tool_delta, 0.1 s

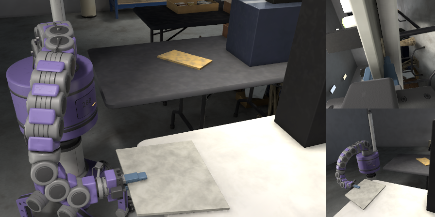R -56 767 798, 95 2 32, -2 100 -1, 16. Base. Camera 780, 1 52 85, 100 -2 0

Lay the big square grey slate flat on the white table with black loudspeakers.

R500504501503500500520 B500500500
